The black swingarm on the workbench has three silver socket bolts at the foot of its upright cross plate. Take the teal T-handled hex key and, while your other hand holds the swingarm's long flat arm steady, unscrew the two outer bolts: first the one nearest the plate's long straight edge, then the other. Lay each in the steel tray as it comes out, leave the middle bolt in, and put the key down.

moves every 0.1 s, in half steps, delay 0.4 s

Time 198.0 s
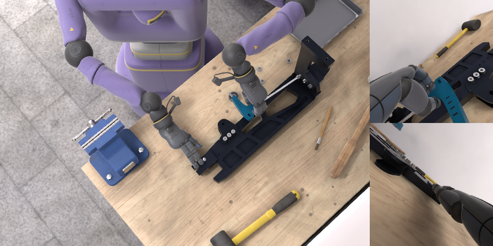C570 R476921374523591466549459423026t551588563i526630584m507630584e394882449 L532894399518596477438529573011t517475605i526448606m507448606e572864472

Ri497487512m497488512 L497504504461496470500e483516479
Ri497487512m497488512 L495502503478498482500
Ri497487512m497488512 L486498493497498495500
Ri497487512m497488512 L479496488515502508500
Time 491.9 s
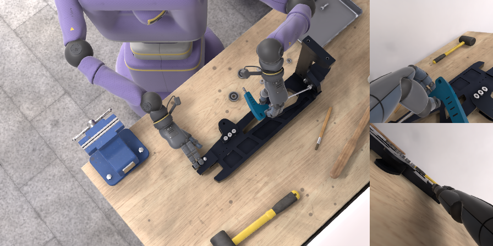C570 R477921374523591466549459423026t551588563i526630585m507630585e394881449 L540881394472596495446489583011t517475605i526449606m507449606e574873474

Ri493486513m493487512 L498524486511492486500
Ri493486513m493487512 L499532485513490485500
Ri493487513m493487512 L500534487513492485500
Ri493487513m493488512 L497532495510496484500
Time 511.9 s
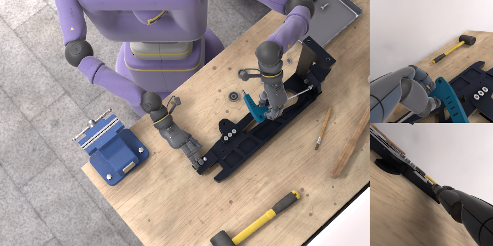C570 R477921374523591466549459423026t551588563i526630585m507630585e394881449 L540883393473596495446489583011t517475605i526449606m507449606e573874473

Ri493487513m493487512 L499492503
Ri493487513m493487512 L497498499501498497500
Ri493487513m493487512 L497508495506494493500
Ri493487513m493487512 L497520488510492489500
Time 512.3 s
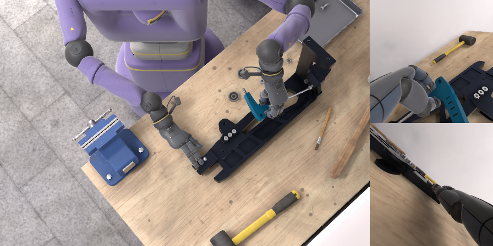C570 R477921374523591466549459423026t551588563i526630585m507630585e394881449 L540882394473596495446489583011t517475605i526449606m507449606e573873474

Ri493487513m493487512 L497530484513492485500
Ri493487513m493487512 L499532485514492482500
Ri493487513m493487512 L499532489512494483500
Ri493487513m493487512 L496530500508498485500
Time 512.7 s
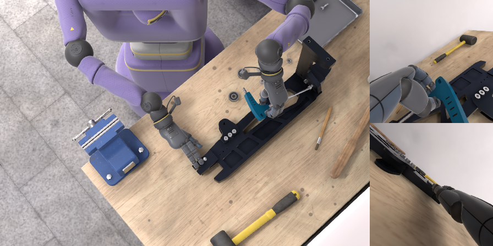C570 R477921374523591466549459423026t551588563i526630585m507630585e394881449 L540883393476597497444489582011t517475605i526449606m507449606e571874471

Ri493487513m493487512 L492522506505502487500
Ri493487513m493487512 L496510506503502492500
Ri493487513m493487512
Ri493487513m493487512
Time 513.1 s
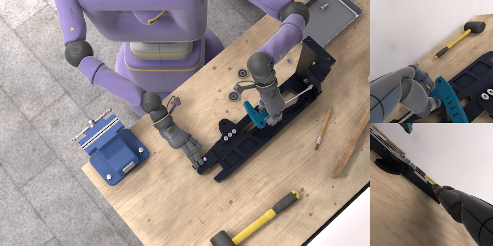C570 R477921374523591466549459423026t551588563i526630585m507630585e394881449 L540890390488599505439489578011t517475605i526449606m507449606e568875467

Ri493487513m493487512
Ri493487513m493487512 L499500503496500495500
Ri493487513m493487512 L496508506485500487500
Ri493487513m493487512 L494508507469498477500
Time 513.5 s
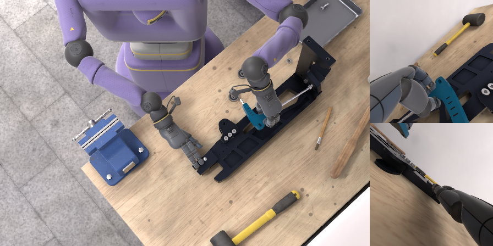C570 R477921374523591466549459423026t551588563i526630585m507630585e394881449 L539892391492600506439490579011t517475605i526449606m507449606e567875466

Ri493487513m493487512 L496498506450492470500
Ri493487513m493487513 L500492504439488465500
Ri493487513m493487513 L499490503433486461500e514516520
Ri493487513m493487513 L501492502433486461500
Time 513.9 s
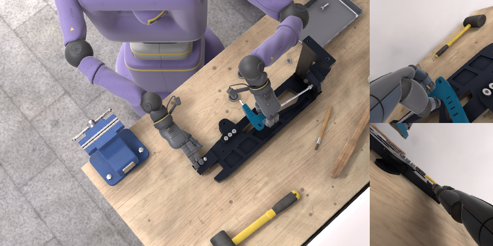C570 R477921374523591466549459423026t551588563i526630585m507630585e394881449 L539894391501600495439505579011t517475605i526449606m507449606e569877469

Ri493486513m493487513 L500492500438486463500
Ri493486513m493487513 L500494500447486468500
Ri493486513m493487513 L496496502462488476500
Ri493486513m493487513 L496498502479492483500
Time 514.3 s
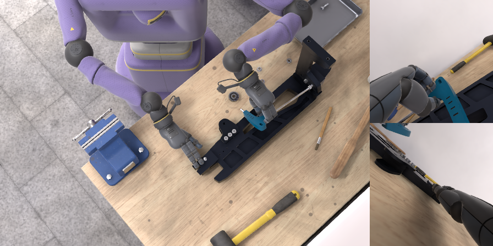C570 R477921374523591466549459423027t551588563i526630584m507630584e394881449 L540892390532579447441560554011t517475605i526449606m507449606e572881473

Ri493486513m493487513 L496504497498496492500
Ri493486513m493487512 L496506495509500500500
Ri493486513m493487512 L491502495508500503500
Ri493487513m493487512 L489498496504500503500
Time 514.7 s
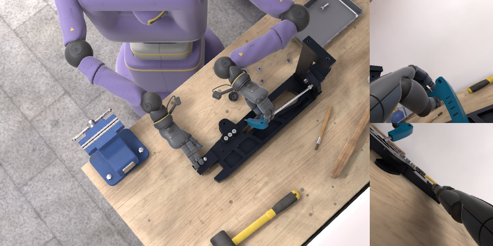C570 R477921374523591466549459423026t551588563i526630585m507630585e394881449 L540891389547559434449579534011t517475605i526449606m507449606e570886472

Ri493487513m493488512 L491494495
Ri493487513m493488512 L492492497505504506500
Ri493486513m493487513 L487494500524510517500
Ri493486513m493487513 L486496502542516529500e508472503
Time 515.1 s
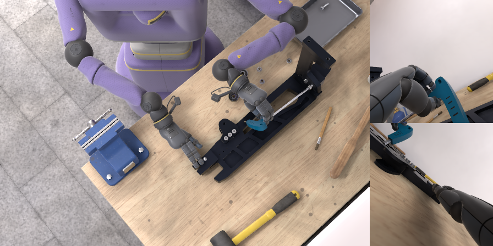C570 R477921374523591466549459423026t551588563i526630585m507630585e394881449 L539892388546562437448577537011t517475605i526449606m507449606e569886470

Ri493486513m493487513 L486496507555520536500
Ri493486513m493487513 L487496510563524539500
Ri493486513m493487512 L487494510567526543500
Ri493486513m493487512 L490492511568526545500
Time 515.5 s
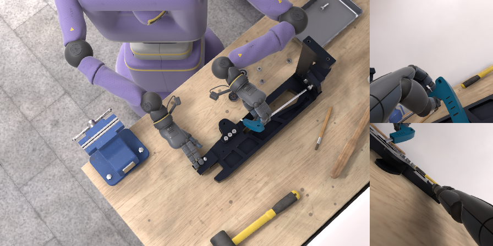C570 R477921374523591466549459423026t551588563i526630585m507630585e394881449 L536892389531581449442558557011t517475605i526449606m507449606e569883470

Ri493487513m493487512 L493490512556522538500
Ri493487513m493488512 L501486511536514529500
Ri493487513m493488512 L512476506514504524500
Ri493487513m493487512 L523468502497496521500
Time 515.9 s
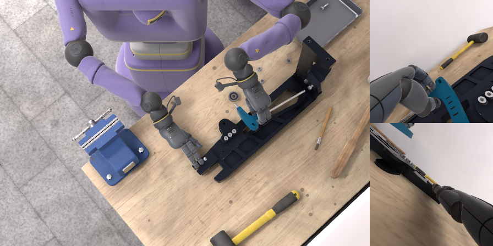C570 R477921374523591466549459423026t551588563i526629585m507629585e394881449 L534892391501599486444512582011t517475605i526449606m507449606e570877469

Ri493486513m493487512 L529464500489492519500
Ri493486513m493487512 L526468499490492516500
Ri493487513m493487512 L518478500494494512500
Ri493487513m493488512 L508490503
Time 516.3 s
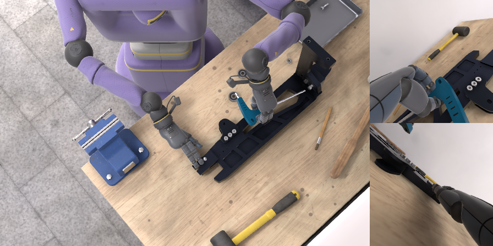C570 R477921374523591466549459423026t551588563i526630584m507630584e394881449 L536887393481598501448489585011t517475605i526449606m507449606e570875470

Ri493487513m493488512 L502496504498500501500
Ri493487513m493487512 L500496504
Ri493486513m493487512 L500494504
Ri493486513m493487512 L500490504
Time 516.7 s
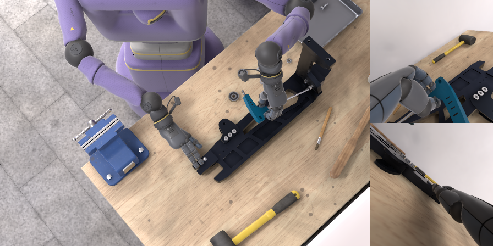C570 R477921374523591466549459423026t551588563i526630584m507630584e394881449 L540883393473596495445489583011t517475605i526449606m507449606e573874473

Ri493486513m493487512 L499488507
Ri493487513m493487512 L499490507
Ri493487513m493487512 L499496503501498497500
Ri493487513m493487512 L498502496505496496500
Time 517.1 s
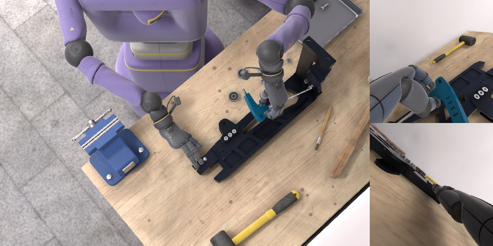C570 R477921374523591466549459423026t551588563i526630585m507630585e394881449 L540882393473596495446489583011t517475605i526449606m507449606e573874474

Ri493487513m493487512 L498514490509494491500e485496478
Ri493487513m493487512 L498524486511492486500e481496474
Ri493487513m493487513 L498530486512492483500
Ri493487513m493487513 L500532487512492483500
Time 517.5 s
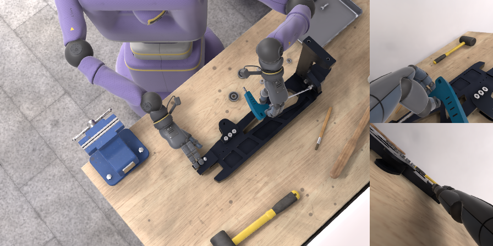C570 R477921374523591466549459423026t551588563i526630584m507630584e394881449 L540882394474596495445489583011t517475605i526449606m507449606e573874473

Ri493487513m493487513 L497530495510496484500
Ri493486513m493487513 L495528503508500485500
Ri493486513m493487513 L494518505506502488500
Ri493486513m493487513 L497506504502502495500
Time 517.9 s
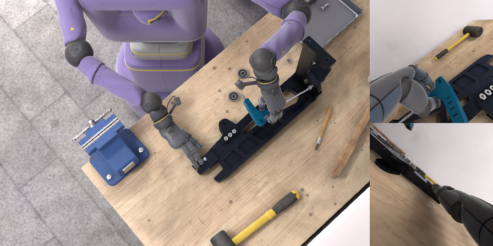C570 R477921374523591466549459423026t551588563i526630584m507630584e394881449 L540889390486599503439489578011t517475605i526449606m507449606e569874468

Ri493486513m493487513
Ri493486513m493487513
Ri493486513m493487513
Ri493486513m493487513 L498502505492500493500
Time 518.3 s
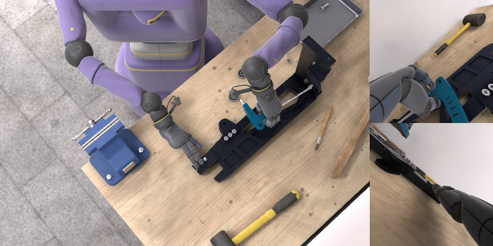C570 R477921374523591466549459423026t551588563i526630585m507630585e394881449 L539892391493600506439490579011t517475605i526449606m507449606e567875466

Ri493486513m493487513 L494508507479500483500
Ri493486513m493487513 L494506507461496474500
Ri493486513m493487513 L498496505445490469500
Ri493486513m493487513 L500490504436486464500
Ri493486513m493487513 L501490502433486461500
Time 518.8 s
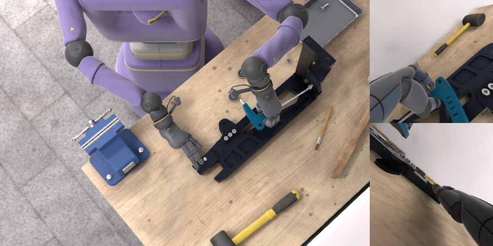C570 R477921374523591466549459423026t551588563i526630585m507630585e394881449 L539893391496600502439496579011t517475605i526449606m507449606e569876468

Ri493486513m493487513 L500492500435484460500e500524504
Ri493486513m493487513 L500494500441484464500
Ri493486513m493487513 L498494501452488470500
Ri493486513m493487513 L496496502466492479500
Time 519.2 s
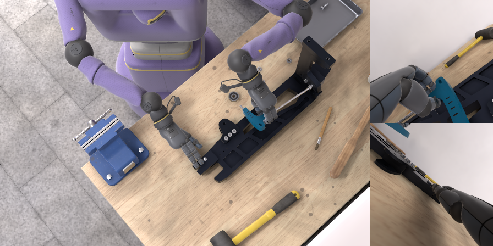C570 R477921374523591466549459423026t551588563i526630585m507630585e394881449 L540892390524587458439548563011t517475605i526449606m507449606e572880473

Ri493486513m493487513 L496500500486494489500
Ri493486513m493487513 L495506498505498497500
Ri493486513m493487513 L494504496512500501500
Ri493486513m493487513 L490500494
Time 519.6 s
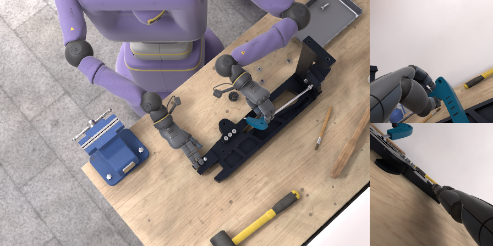C570 R477921374523591466549459423026t551588563i526630585m507630585e394881449 L540891389544562435447576537011t517475605i526449606m507449606e570885472

Ri493486513m493487513 L490496494501500502500
Ri493486513m493487513 L492492497499500503500
Ri493486513m493487513 L491492500511506510500
Ri493486513m493487513 L487496500530512521500
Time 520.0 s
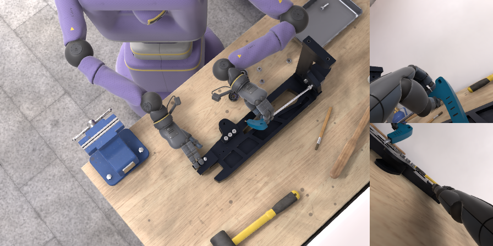C570 R477921374523591466549459423026t551588563i526630585m507630585e394881449 L540892389546562437448577538011t517475605i526449606m507449606e569886470

Ri493486513m493486513 L486498504549518532500
Ri493486513m493486513 L486496507560522538500e510466502
Ri493486513m493487512 L485494511565524540500e505466497
Ri493486513m493487512 L488492512569526543500e498470492
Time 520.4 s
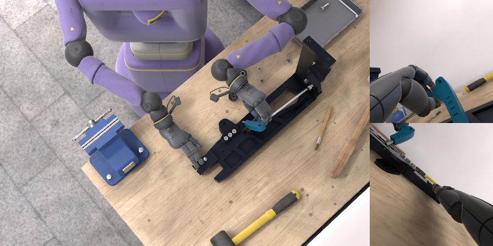C570 R477921374523591466549459423026t551588563i526630585m507630585e394881449 L537892388539572442444568547011t517475605i526449606m507449606e569884470

Ri493486513m493487512 L491490513565526544500e490476485
Ri493486513m493487512 L496488511548518535500e491484486
Ri493487512m493487512 L504484509526510527500e497490495
Ri493487513m493487512 L517474503506502522500e509492509
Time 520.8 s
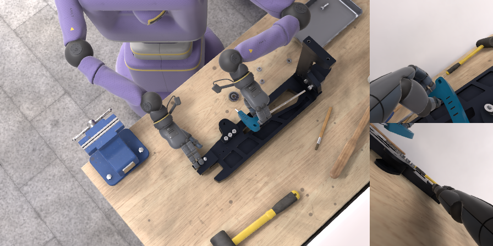C570 R477921374523591466549459423026t551588563i526629585m507629585e394881449 L534892390511596473441528576011t517475605i526449606m507449606e570878470

Ri493486513m493487512 L527464501492494521500
Ri493486513m493487512 L527464501489492519500
Ri493486513m493487512 L522472500492492515500
Ri493486513m493487512 L513484500495496509500
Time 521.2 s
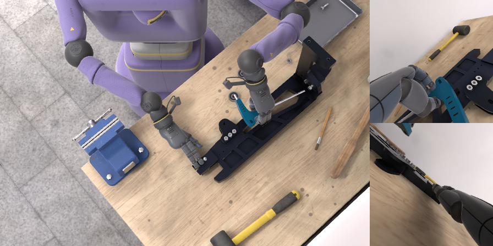C570 R477921374523591466549459423026t551588563i526629585m507629585e394881449 L534889393486599503449490585011t517475605i526449606m507449606e570875469

Ri493486513m493487512 L505494502
Ri493486513m493487512 L500496504
Ri493486513m493487512 L500494504
Ri493486513m493487513 L501492506
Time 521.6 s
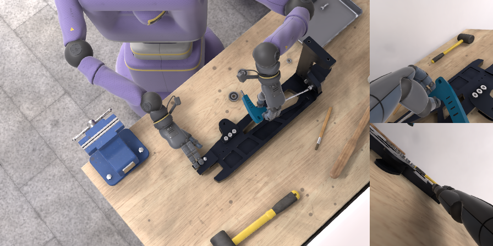C570 R477921374523591466549459423026t551588563i526629585m507629585e394881449 L539883393473596495446489583011t517475605i526449606m507449606e573874473

Ri493486513m493487513 L501490506
Ri493486513m493487513 L501488506
Ri493487513m492487512
Ri493487513m492487512 L498498501503498496500
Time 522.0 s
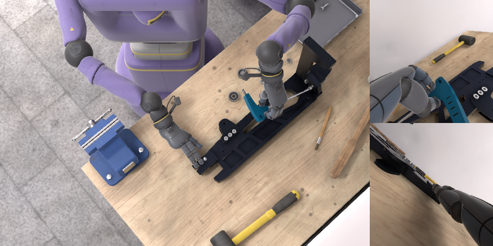C570 R477921374523591466549459423026t551588563i526629585m507629585e394881449 L540882393473596495446489583011t517475605i526449606m507449606e573874474

Ri493487513m492487512 L497506495506496493500
Ri493487513m492487512 L497518488510492489500
Ri493487513m492487512 L498528486513490485500
Ri493487513m492487512 L499532485512490483500
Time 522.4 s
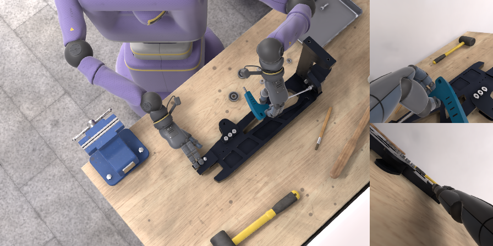C570 R477921374523591466549459423026t551588563i526630585m507630585e394881449 L540881394473596495446489583011t517475605i526449606m507449606e573873474

Ri493487513m492487512 L499532489510492484500
Ri493487513m492487512 L496530497508498485500
Ri493487513m492487512 L494524505507502486500
Ri493487513m492487512 L494512507
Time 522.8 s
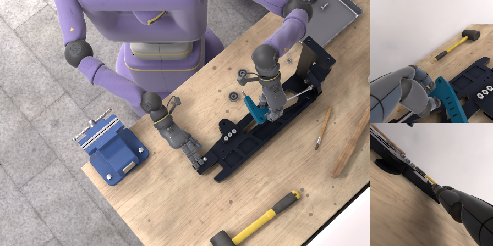C570 R477921374523591466549459423026t551588563i526630585m507630585e394881449 L540887391483599502440488579011t517475605i526449606m507449606e569874468

Ri493487513m492487512 L497504504503502496500
Ri493487513m492487512
Ri493487513m492487512 L501498502500500500500
Ri492487513m492487512
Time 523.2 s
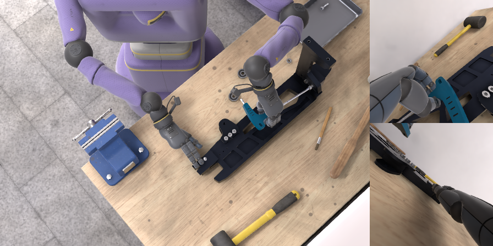C570 R477921374523591466549459423026t551588563i526630585m507630585e394881449 L539892391492600506439490579011t517475605i526449606m507449606e568875466

Ri492487513m492488512 L500498504496500497500
Ri492487513m492488512 L496506506488500488500
Ri492487513m492487513 L494508507473498480500
Ri492486513m492487513 L496502506453494471500
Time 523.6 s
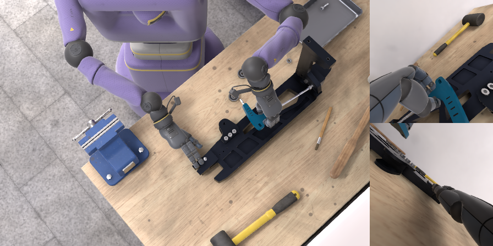C570 R477921374523591466549459423026t551588563i526630585m507630585e394881449 L539892391492600506440491579011t517475605i526449606m507449606e568875466

Ri492486513m492487513 L498492505440488467500
Ri493486513m492487513 L499490503434486463500
Ri493486513m492487513 L501492502433484461500e502520510
Ri493486513m492487513 L500494500438484463500
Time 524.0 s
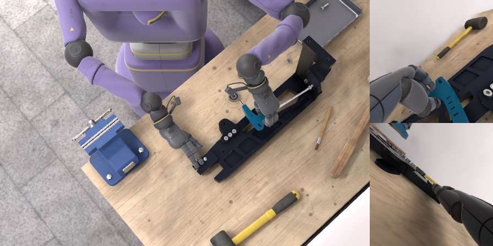C570 R477921374523591466549459423026t551588563i526630584m507630584e394881449 L539894391506599486438514577011t517475605i526449606m507449606e570877470

Ri493486513m492487513 L500494500446486466500
Ri493486513m492487512 L498496501458490473500
Ri493486513m492487513 L496496502474492482500
Ri493486513m492487512 L496502500494496492500
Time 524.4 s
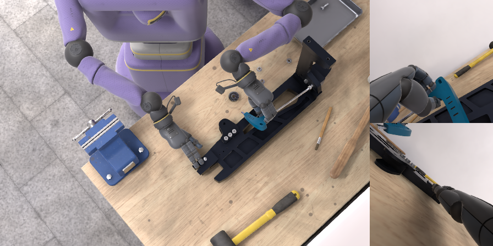C570 R477921374523591466549459423026t551588563i526630585m507630585e394881449 L540892390534577445442563552011t517475605i526449606m507449606e572882473

Ri493487513m492487512 L494506496508498498500
Ri493487513m492487512 L493502494510500502500
Ri492487513m492488512 L490498494505500502500
Ri492487513m492488512 L491494495501500502500
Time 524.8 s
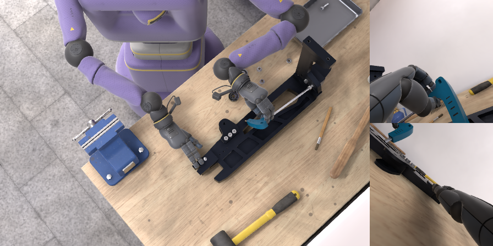C570 R477921374523591466549459423026t551588563i526630585m507630585e394881449 L540892389547559434449579534011t517475605i526449606m507449606e570886472

Ri492487513m492487512 L490492498503502505500
Ri492487513m492487512 L489494501518508516500
Ri492487513m492487512 L486498502539514526500
Ri492486513m492487512 L486496507554520534500e511468504
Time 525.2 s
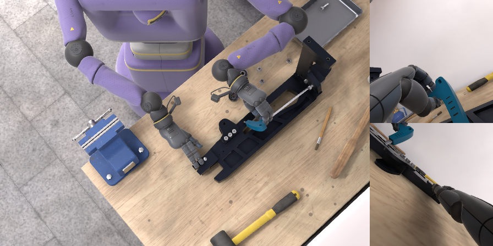C570 R477921374523591466549459423026t551588563i526630584m507630584e394881449 L539892388546562437448577538011t517475605i526449606m507449606e568886470

Ri492487513m492487512 L486496509561524540500e511462504
Ri492487513m492487512 L487494510566526542500
Ri492487513m492487512 L488492512570526544500
Ri492487513m492487512 L493488512559522541500
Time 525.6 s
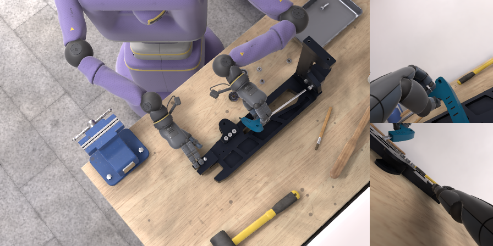C570 R477921374523591466549459423026t551588563i526630585m507630585e394881449 L536892389529583452441555560011t517475605i526449606m507449606e570882470

Ri492487513m492487512 L498488510540516532500
Ri492487513m492487512 L510480506518508525500
Ri492487513m492488512 L521468503499498521500
Ri492487513m492488512 L529464500490492520500
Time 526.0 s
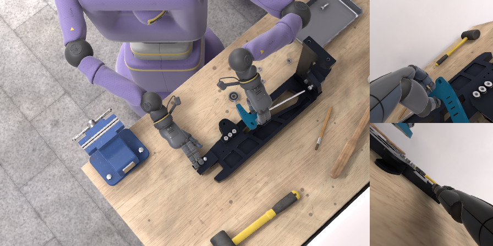C570 R477921374523591466549459423026t551588563i526630585m507630585e394881449 L533891392493600498447498585011t517475605i526449606m507449606e569876469

Ri492487513m492487512 L526466499489490519500
Ri492486513m492487512 L518476500493494512500
Ri492486513m492487512 L510488502
Ri492487513m492487512 L504496503
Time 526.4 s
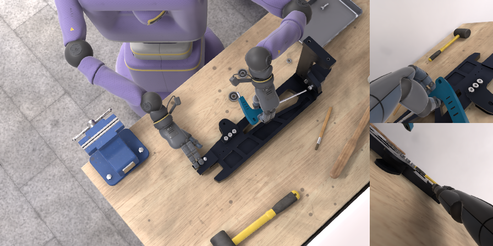C570 R477921374523591466549459423026t551588563i526630584m507630584e394881449 L537886393478598499447489584011t517475605i526449606m507449606e571875471

Ri492487513m492487512 L500496504
Ri492487513m492488512 L500494504
Ri492487513m492487512 L501490506
Ri492487513m492487512 L501488506
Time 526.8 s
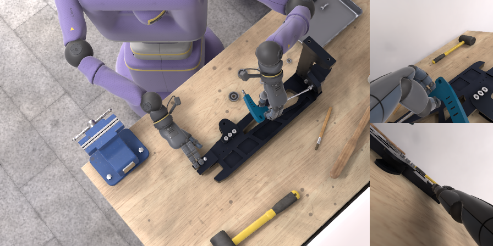C570 R477921374523591466549459423026t551588563i526630585m507630585e394881449 L540883393473596495446489583011t517475605i526449606m507449606e573874473

Ri492486513m492487512 L501488506
Ri492486513m492487512 L499494503501498497500
Ri492486513m492487512 L497500499503496496500
Ri492487513m492487512 L497512493507494492500
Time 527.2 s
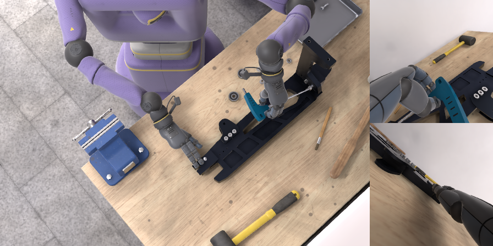C570 R477921374523591466549459423026t551588563i526630584m507630584e394881449 L540882394473596495446489583011t517475605i526449606m507449606e573874474

Ri492486513m492487513 L496522486512492488500
Ri492486513m492487513 L499530483513492485500
Ri492486513m492487513 L499532485512492483500
Ri492486513m492487513 L498532492510494484500
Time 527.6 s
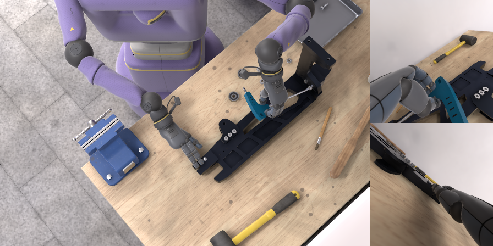C570 R477921374523591466549459423026t551588563i526630584m507630584e394881449 L540883393477597497443489582011t517475605i526449606m507449606e572873472

Ri492486513m492487513 L494530501507500483500
Ri492486513m492487513 L492520506505504487500
Ri492486513m492487513 L496508506
Ri492486514m492487513
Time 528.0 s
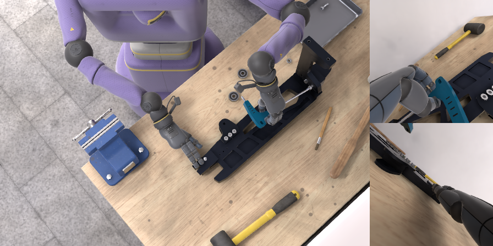C570 R477921374523591466549459423026t551588563i526630584m507630584e394881449 L540890390488599504439489578011t517475605i526449606m507449606e568875467

Ri492486514m492487513
Ri492486514m492487513
Ri492486514m492487513 L500502504493498494500
Ri492486513m492487513 L496508506482500486500
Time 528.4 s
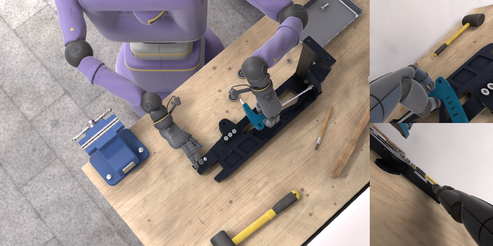C570 R477921374523591466549459423026t551588563i526630585m507630585e394881449 L539892391493600506440491579011t517475605i526449606m507449606e567875466

Ri492487513m492488512 L494506507466496476500
Ri492487513m492488512 L496498506450492469500e524510531
Ri492487512m492488512 L500492504436488464500
Ri492486513m492487512 L501490502433486461500
Ri492487512m492488512 L500492500435484462500
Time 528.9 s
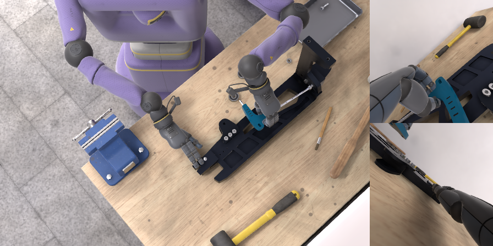C570 R477921374523591466549459423026t551588563i526630585m507630585e394881449 L539894391502600493439507579011t517475605i526449606m507449606e569877469

Ri492486513m492487512 L500494500439484465500
Ri492487513m492487512 L498496501450486469500
Ri492486513m492487512 L496496502464490475500
Ri492487513m492487512 L496498502482494484500
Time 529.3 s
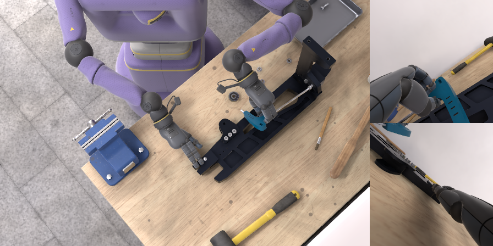C570 R477921374523591466549459423026t551588563i526630584m507630584e394881449 L540892390530582451440557557011t517475605i526449606m507449606e572881473

Ri492487513m492487512 L496504500502498495500
Ri492487513m492487512 L494506496510500502500
Ri492487513m492487512 L492500493508500503500
Ri492487513m492487512 L490496494
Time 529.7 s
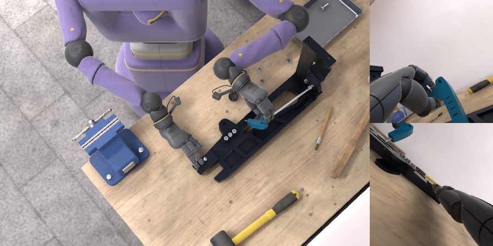C570 R477921374523591466549459423026t551588563i526630585m507630585e394881449 L540891389547559434449579534011t517475605i526449606m507449606e570886472

Ri492487513m492487512 L490492498499500503500e496494491
Ri492487513m492487512 L491492500507504510500
Ri492487513m492487513 L487496500526510518500
Ri492487513m492487513 L482496500545518530500
